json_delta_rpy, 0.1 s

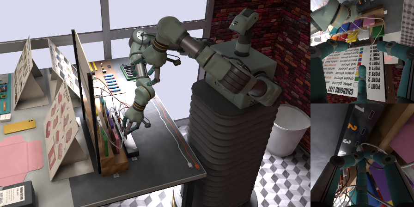R 555 -134 87, 36 -10 -93, 90 -21 38, 1, tips 0 -5 146, 9 5 148, -8 4 148. L 527 -8 460, 25 -28 -93, 2 96 -29, 61, tips 0 39 141, 33 -19 141, -33 -19 141. Base. Camera 1034 944 1116, -41 -70 -59, -87 49 3

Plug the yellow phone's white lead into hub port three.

{"right": {"position": {"x": 0.1, "y": -1.9, "z": -1.5}, "rotation": {"roll": 0.0, "pitch": -1.3, "yaw": -0.5}}}
